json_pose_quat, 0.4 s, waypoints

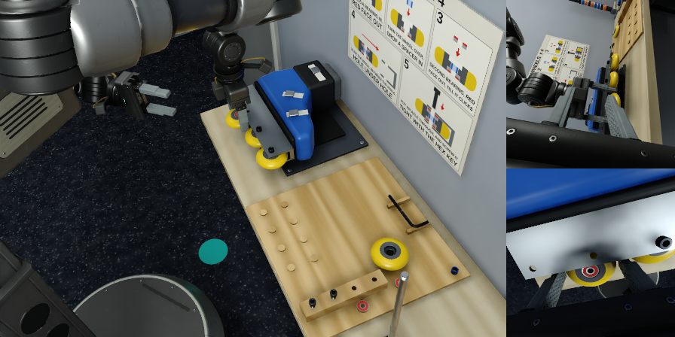R 506 -164 804, 0 0 -100, -61 -79 0, 78. L 409 -39 882, 13 -99 0, 0 0 -100, 46. Camera -185 -747 1605, 52 43 -74, 51 -85 -13
{"right": {"position": [0.506, -0.164, 0.804], "rotation": [0.001, -0.946, 0.324, 0.000], "gripper": 0.078}, "left": {"position": [0.409, -0.039, 0.882], "rotation": [0.048, -0.046, 0.706, -0.705], "gripper": 0.046}}

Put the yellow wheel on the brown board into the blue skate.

{"right": {"position": [0.473, -0.139, 0.802]}, "left": {"rotation": [0.048, -0.045, 0.706, -0.705]}}
